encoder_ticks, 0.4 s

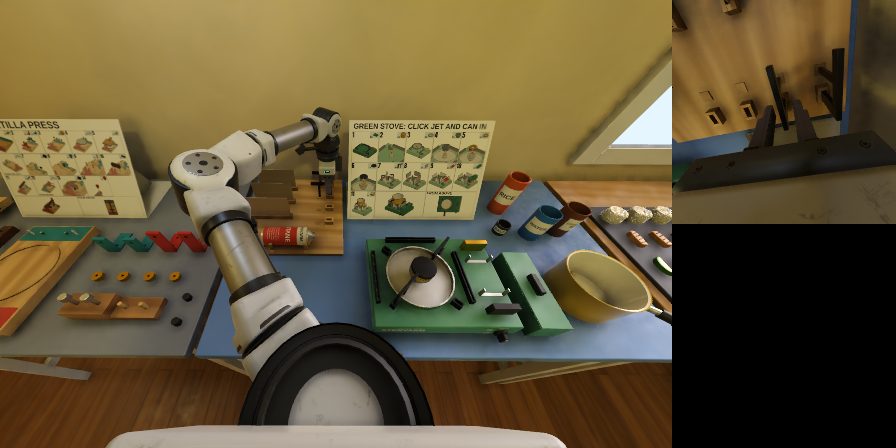R joints -41 102 102 80 76 81 -125, 839 27 60, 1 0 -100, 100 -1 1, 26. Torso joints 640. Base. Head 0 50. Camera 247 0 567, 64 0 -77, 0 -100 0
1576,3213,3204,2953,2908,2967,622,26,640,0,0,2048,2049,2616

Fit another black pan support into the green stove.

1577,3213,3204,2953,2908,2967,622,0,639,0,0,2048,2049,2616
